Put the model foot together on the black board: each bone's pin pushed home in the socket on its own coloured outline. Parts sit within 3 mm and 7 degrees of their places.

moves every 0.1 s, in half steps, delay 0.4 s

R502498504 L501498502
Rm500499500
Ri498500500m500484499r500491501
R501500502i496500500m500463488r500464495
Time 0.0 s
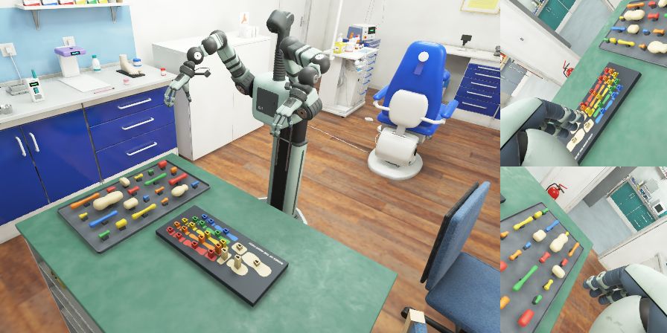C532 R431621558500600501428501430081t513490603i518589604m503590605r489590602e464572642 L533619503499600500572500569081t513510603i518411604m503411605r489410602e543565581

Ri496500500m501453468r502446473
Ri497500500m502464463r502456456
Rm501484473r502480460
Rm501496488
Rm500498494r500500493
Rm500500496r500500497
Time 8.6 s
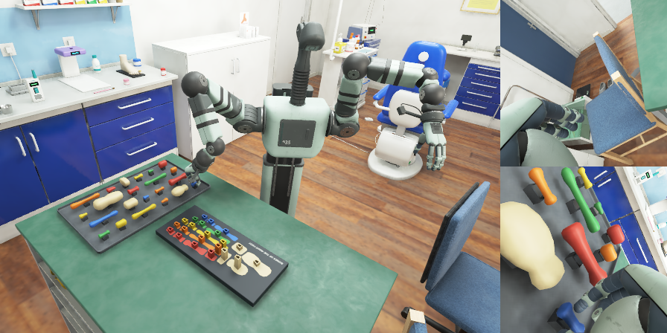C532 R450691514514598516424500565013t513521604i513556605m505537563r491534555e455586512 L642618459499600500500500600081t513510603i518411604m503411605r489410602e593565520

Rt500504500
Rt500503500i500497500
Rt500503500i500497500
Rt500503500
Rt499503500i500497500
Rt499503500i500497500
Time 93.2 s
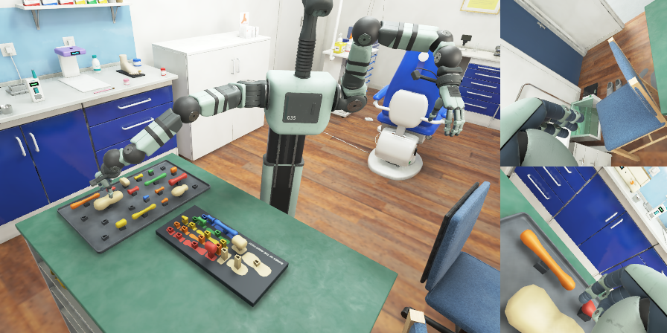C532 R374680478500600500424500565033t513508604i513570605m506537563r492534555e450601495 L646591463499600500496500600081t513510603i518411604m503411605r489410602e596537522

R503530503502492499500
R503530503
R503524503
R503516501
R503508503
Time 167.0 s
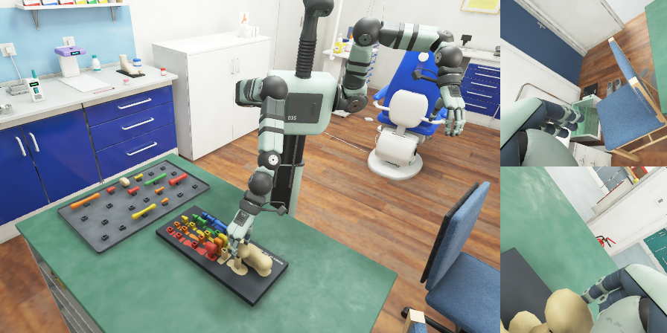C532 R498672407498600500440499420022t514515604i514561605m505538553r491537547e520577481 L647591463499600500496500600081t513510603i518411604m503411605r489410602e596537522

R497500503502500504500
R497502503505498507500
R499506503
R499508503
R497506503
R497504503
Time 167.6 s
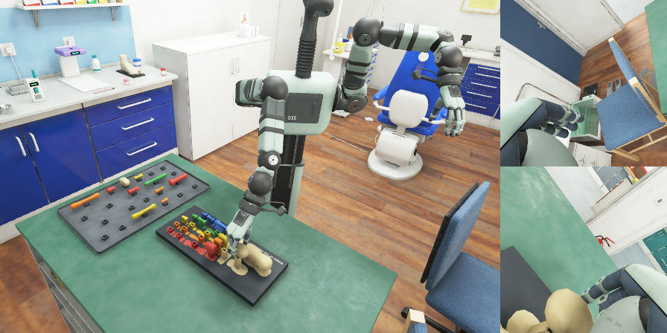C532 R498672407495600502441499420022t514515604i514561605m505538553r491537547e520577481 L647591463499600500496500600081t513510603i518411604m503411605r489410602e596537522

R499504503
R499504503
R499504503
R499504503
hold
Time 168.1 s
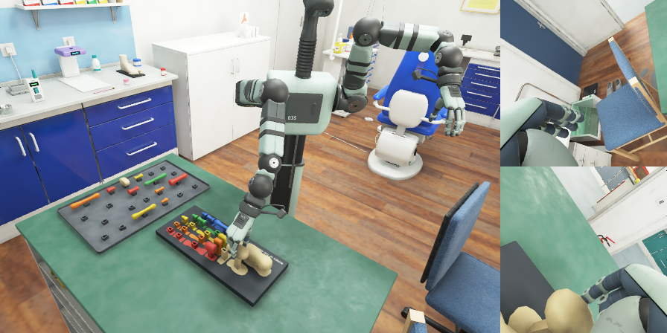C532 R498674407495600502441499420022t514515604i514561605m505538553r491537547e520579481 L647591463499600500496500600081t513510603i518411604m503411605r489410602e596537522

hold
R499498503
hold
hold
R499502503
R499506503
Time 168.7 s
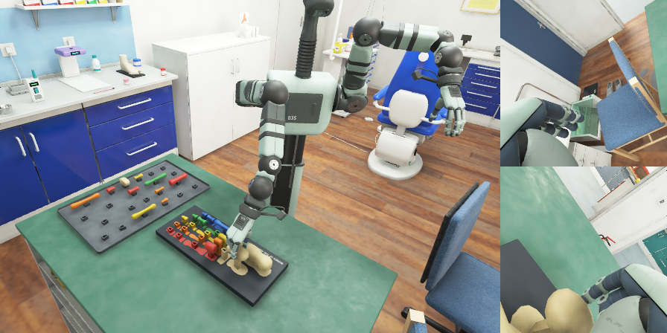C532 R498675408495600502441499420022t514515604i514561605m505538553r491537547e520580480 L647591463499600500496500600081t513510603i518411604m503411605r489410602e596537522

R499508503
R499506503t501516497i501485497
Rt500505499i500495499
Rt500499500i500501500
hold
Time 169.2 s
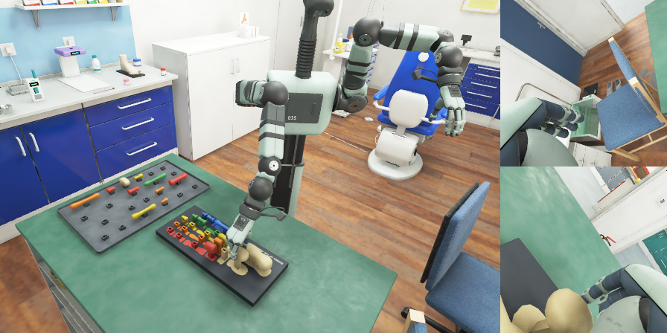C532 R498677408495600502441499420022t514515604i514561605m505538553r491537547e520581480 L647591463499600500496500600081t513510603i518411604m503411605r489410602e596537522

Rt500499500
Ri500501500
Rt500497500i500503500
Rt499495500i500506500m500499503r500499502
Rm500499506r500498505
Rt499498500m500498506r501498505
Rt499500500m500499506r501499505
